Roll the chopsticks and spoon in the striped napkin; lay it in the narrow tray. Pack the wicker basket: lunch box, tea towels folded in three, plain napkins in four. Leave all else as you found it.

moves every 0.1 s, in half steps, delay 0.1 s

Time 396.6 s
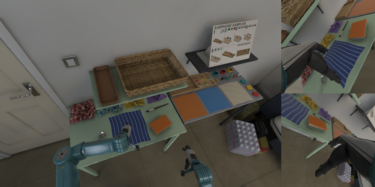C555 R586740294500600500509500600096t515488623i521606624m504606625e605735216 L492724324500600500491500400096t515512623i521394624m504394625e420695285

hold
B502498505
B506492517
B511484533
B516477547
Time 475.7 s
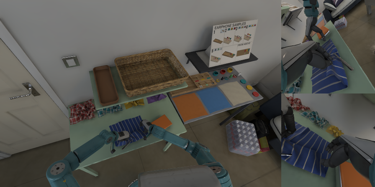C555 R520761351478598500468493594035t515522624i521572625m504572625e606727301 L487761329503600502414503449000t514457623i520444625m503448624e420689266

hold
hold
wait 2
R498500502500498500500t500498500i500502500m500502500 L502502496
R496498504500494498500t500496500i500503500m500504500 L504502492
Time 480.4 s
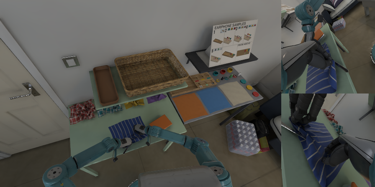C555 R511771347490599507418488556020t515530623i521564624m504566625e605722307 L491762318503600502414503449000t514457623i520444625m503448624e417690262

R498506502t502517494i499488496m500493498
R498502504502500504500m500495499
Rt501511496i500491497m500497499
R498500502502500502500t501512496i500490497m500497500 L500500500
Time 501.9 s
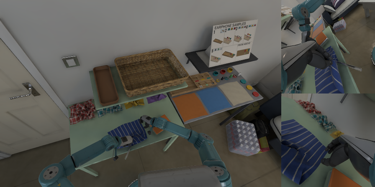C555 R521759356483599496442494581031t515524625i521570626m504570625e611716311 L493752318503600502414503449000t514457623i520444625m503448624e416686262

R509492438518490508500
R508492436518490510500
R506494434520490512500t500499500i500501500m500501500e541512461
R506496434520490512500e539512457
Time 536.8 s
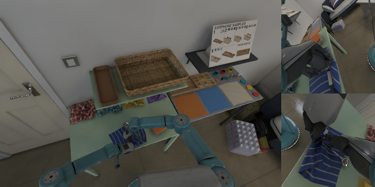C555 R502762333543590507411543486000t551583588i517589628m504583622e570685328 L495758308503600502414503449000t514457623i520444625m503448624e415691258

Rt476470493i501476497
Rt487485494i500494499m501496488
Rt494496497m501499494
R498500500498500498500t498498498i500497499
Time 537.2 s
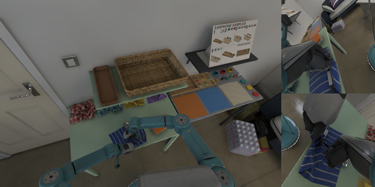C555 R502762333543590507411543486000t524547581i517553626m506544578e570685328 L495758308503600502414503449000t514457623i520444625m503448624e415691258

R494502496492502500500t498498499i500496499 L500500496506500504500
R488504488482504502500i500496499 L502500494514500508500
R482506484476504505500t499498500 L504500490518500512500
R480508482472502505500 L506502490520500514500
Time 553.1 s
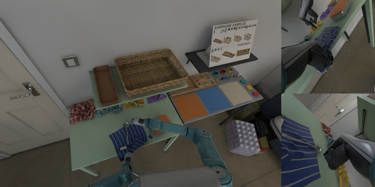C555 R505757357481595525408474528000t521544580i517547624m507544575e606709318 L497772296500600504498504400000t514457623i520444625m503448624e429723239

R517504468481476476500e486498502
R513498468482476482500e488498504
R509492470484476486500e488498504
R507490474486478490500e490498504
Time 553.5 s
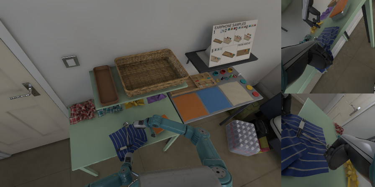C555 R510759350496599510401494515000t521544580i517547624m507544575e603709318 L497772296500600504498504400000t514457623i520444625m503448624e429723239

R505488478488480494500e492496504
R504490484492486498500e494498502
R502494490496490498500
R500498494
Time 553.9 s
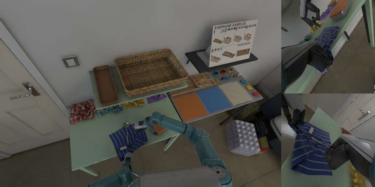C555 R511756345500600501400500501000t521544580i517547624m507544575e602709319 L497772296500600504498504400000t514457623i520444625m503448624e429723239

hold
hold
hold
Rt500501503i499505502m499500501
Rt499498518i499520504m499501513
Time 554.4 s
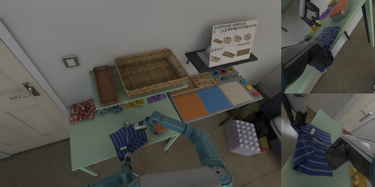C555 R511756344500600501400500498000t521544580i517547624m507544575e601709319 L497772296500600504498504400000t514457623i520444625m503448624e429723239

Rt496481538i500534504m498512534
Rt495452539i502544501m498542546
Rt495448524i504538497m499554535
Rt498465506i504525495m500544515
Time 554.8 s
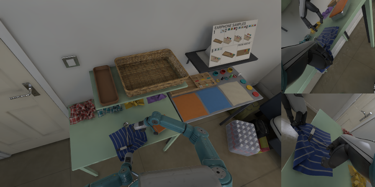C555 R511756344500600501400500499048t517515623i518588628m504568619e601709319 L497772296500600504498504400000t514457623i520444625m503448624e429723239

Rt499485498m500526502
Rt500493498m500513499
Rm500507500
hold
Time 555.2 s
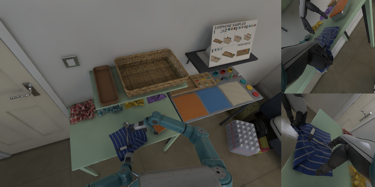C555 R511756344500600501400500499096t515489623i521602625m504605625e601709319 L497772296500600504498504400000t514457623i520444625m503448624e429723239

Rt500499500
hold
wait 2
R496502500t500504501i501501500m500496500 Lt503480491i500517493
R492504502498498500500t500507502i501500500m500497500 Lt502489496i501511496m501502499
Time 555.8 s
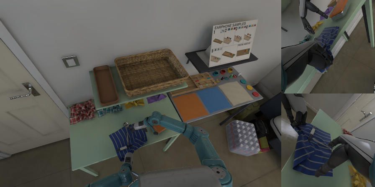C555 R511756344500600501400500499096t515487623i521602625m504607625e601709319 L497772296500600504498504400000t514457623i520444625m503448624e429723239

R488504504i500498500m500495500 Lt501504500i501499499m501493501
R486504504500496500500t500507501i500497500m500495500 Lt500507501i501499500m501495501
R484506504i500496500 L498498500t500513501i500492500m500489501
R482506504500496502500i500496500m500494500 Lt500508502i500495501m500496501
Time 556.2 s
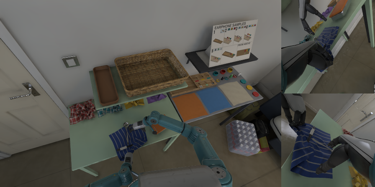C555 R509757344500600500400500497090t515495625i521599626m504601625e599709320 L497772296500600504498504400001t515460623i521444625m504443625e429723239

R480506504500496502500t500502500i500496500 L498498500t500509501i500492500m500493500
R478508507500496500500t500505500i500494500m500493500 L498496500t500503500i500498500m500498500
R476508507500494500500t500508500i500497500 L496488502500498500500t500507500i500493500m500493500
R476508507500494500500t500504500i500495500m500493500 L492478504500492500500t500501500i500499500m500499500
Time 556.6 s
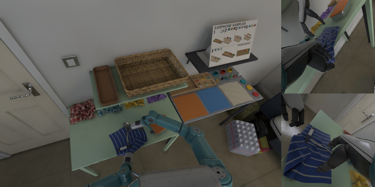C555 R505759345500600500400500494080t516500625i521594626m504595625e594709320 L496771296500600504498504400019t515471625i521436625m504436625e429723238

R476508507500496500500t500507500 L488466510500486500500t500506500i500494500m500494500
R476508505500496500500t500504500i500494500m500493500 L486460514500482500500t500501500i500499500m500498500
R476508505500494500500t499508500i500491500 L484464518500482500500t500505500i500495500m500495500
R478508507t500508500i500490500m500493500 L482474520500482500500
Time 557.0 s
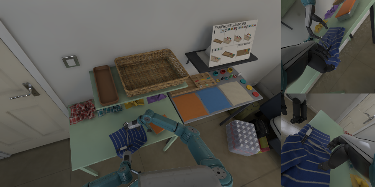C555 R500760347500600499401500490065t516507625i521588626m504587625e587709320 L494765298500600504507504400029t515475624i521431626m504431625e429722240

R478508507500496500500t500508500i500491500 L483488526500484500500m500497500e502496518
R478508507500496502500t500508500m500493500 L481500532500484500500
R480508506502496500500t500507500i500494500 L477510539500484500500
R482506504502496500500t500504500i500494500m500493500 L473514545500486500500
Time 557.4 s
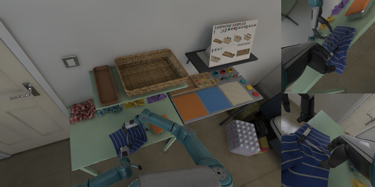C555 R495762348500600499401499486047t515516625i521577626m504580625e581708320 L490762303499600503520504402035t515478625i521428626m504428625e430722243

R484504504500496500500t500505500i500494500m500495500 L473516547500488500500
R488504504t500505500i500493500m500493500 L477514545500488500500
R490504502500498500500t500506500i500494500m500495500 L483512534500490500500
R494504502t500506500m500495500 L487510524502494500500
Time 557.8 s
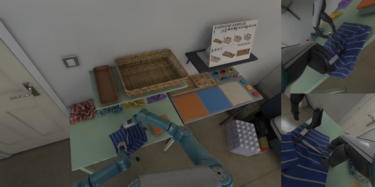C555 R492763349500600499401500484033t515523625i521570626m504573625e576707320 L485765313499600503529503404035t515478625i521428626m504428625e431722246

Rt500503499m500499500 L492506514
R498500500t500506498i500496499m500498499 L498502504500498500500
Rt500501500i500499500m500497500
hold
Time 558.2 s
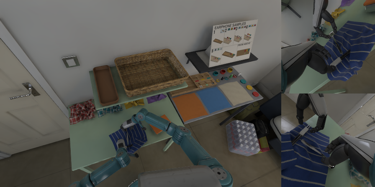C555 R491764349500600499401500483023t516529624i521565626m504568625e574707320 L483766316499600503532503405035t515478625i521428626m504428625e432722247

hold
Rt500499500i500501500
Lt500499500i500501500m500501500
L500502502
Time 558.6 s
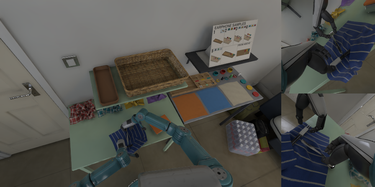C555 R491764349500600499401500483022t515528625i521565626m504566625e574707320 L483766316499600503533503405035t515478625i521428626m504428625e432722247

L500508502t500498500i500502500e498496506
L502512502t501496500i500502500m500501500
L502516502498500500500t500499500i500501500
L504516504t500498500i500501500
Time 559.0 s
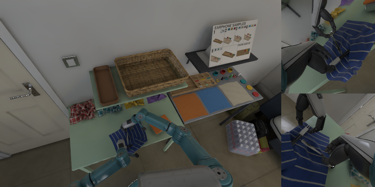C555 R491764349500600499401500483022t515528625i521565626m504566625e574707320 L483768316499600503533503405032t515476625i521430625m504429625e432722248

L502514502498500500500t500495499i500504499m500502499
L502512502t500499500i500501500m500501500
L500510500t500501500m500502500
L500508500
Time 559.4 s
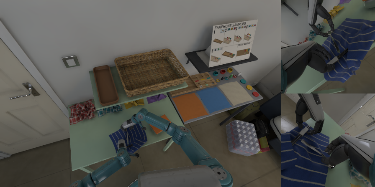C555 R491764349500600499401500483022t515528625i521565626m504566625e574707320 L484771317499600502533502405026t515472624i521433625m504430625e433723248

L500506500
hold
hold
Lt500497500i500504500m500504500
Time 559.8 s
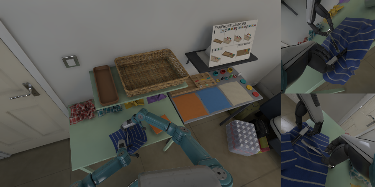C555 R491764349500600500401500483022t515528625i521565626m504566625e574707320 L484772317499600502533502405028t515474624i521432625m504431625e434723248

L500502500i500503500m500501500
Lt501500500i500501500
Lt501498500i500502500m500501500
Lt501493498i500505498m500503499
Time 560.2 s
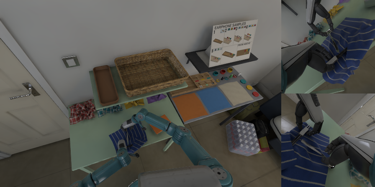C555 R491764349500600499401500483022t515528625i521565626m504566625e574707320 L484772317499600502532502405024t515473624i521434625m504433625e434723248

Lt501487497i500509498m500505499
Lt502483495i500511497m500506498
hold
Lt501487496i499509497m500505499
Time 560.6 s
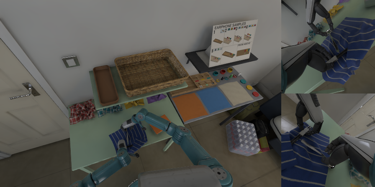C555 R491764349500600499401500483022t515528625i521565626m504566625e574707320 L484772317499600502532502405013t515466623i521439625m504437624e434723247

Li499510497
hold
Lt502486496
hold
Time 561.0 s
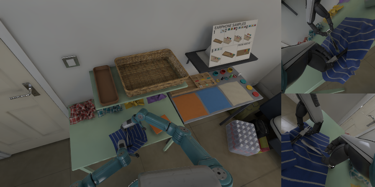C555 R491764349500600499401500483022t515528625i521565626m504566625e574707320 L484772317499600502533502405012t515466623i521439625m504438625e434723247

Li500511496m500505498
hold
hold
hold
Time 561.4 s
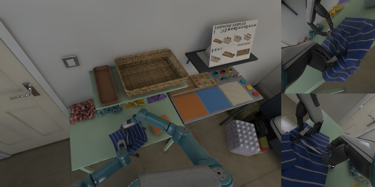C555 R491764349500600499401500483022t515528625i521565626m504566625e574707320 L484772317499600502533502405012t515466623i521440625m504438625e434723247

hold
hold
L500496500
L500492498
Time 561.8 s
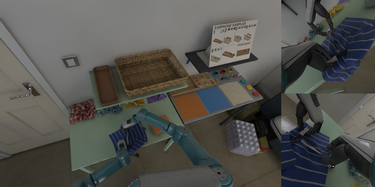C555 R491764349500600499401500483022t515528625i521565626m504566625e574707320 L484772317499600502533502405012t515466624i522440625m504438625e434723247

L500486498
L502484498
L502480496
L502476492
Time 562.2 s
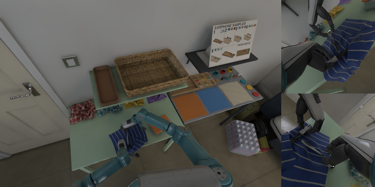C555 R491764349500600499401500483022t515528625i521565626m504566625e574707320 L484769316499600502532502405012t515466624i522440625m504438625e433723248

L504474490
L504480490
L502488494
hold
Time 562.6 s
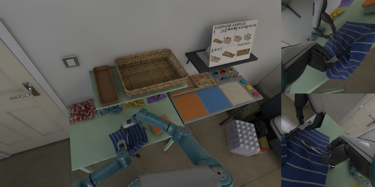C555 R491764349500600499401500483022t515528625i521565626m504566625e574707320 L485765315499600502533502405012t515466624i522440625m504438625e433722248

hold
hold
hold
hold
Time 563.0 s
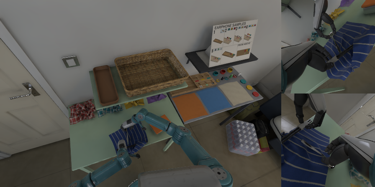C555 R491764349500600499401500483022t515528625i521565626m504566625e574707320 L485764314499600502533502405012t515466624i522440625m504438625e433722248

hold
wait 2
L504496492
L508492484
L509488476
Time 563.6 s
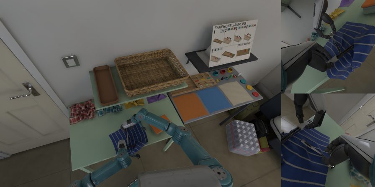C555 R491764349500600499401500483022t515528625i521565626m504566625e574707320 L485764314499600502532502405012t515466624i522440625m504438625e433722248

L511486470
L513488468e498500494
L513492470e498502494
L511496470
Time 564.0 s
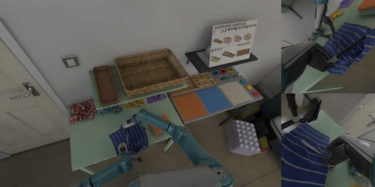C555 R491764349500600499401500483022t515528625i521565626m504566625e574707320 L487761308499600502533502405012t515466624i522440625m504438625e433723246

L511500468
L511502470t501485495i499511497
L511504470
L511504470
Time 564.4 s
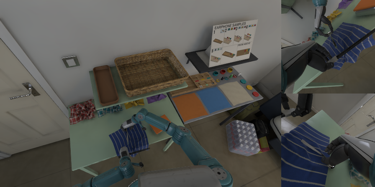C555 R491764349500600499401500483022t515528625i521565626m504566625e574707320 L490761301499600502533502405012t515466624i522440625m504438625e433724244

L511506468
L509506470
L509508470
L509510472e500504488
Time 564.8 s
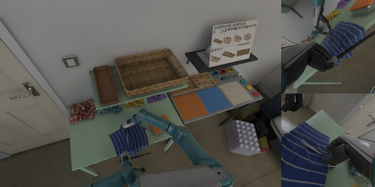C555 R491764349500600499401500483022t515528625i521565626m504566625e574707320 L492762295499600502533502405012t515466624i521440625m504438625e434726240

L509512472e500504490
L506510480
L502506490
hold
